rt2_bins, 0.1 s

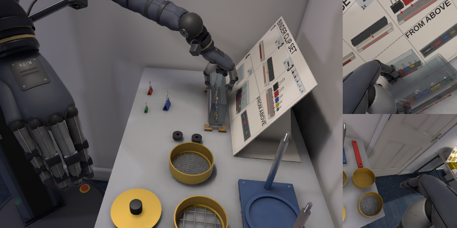R 504 38 1129, 0 0 -100, 100 0 0, 96, tips 15 -12 123, 21 106 124, 4 106 125, -13 107 122, -28 104 102. L 292 595 895, 1 0 -100, -68 -73 -1, 41, tips 14 -18 124, 23 -74 125, 5 -74 124, -10 -42 56, -22 -42 51. Base. Camera 824 -30 1436, -60 49 -64, 61 79 3

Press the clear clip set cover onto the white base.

0 128 128 128 128 128 128 0 128 128 128 128 128 128 128 128 128 128 128 128 128 128 128 128 128 130 128 128 128 185 128 128 128 128 128 128 128 128 128 128 128 128 128 128 128 128 128 128
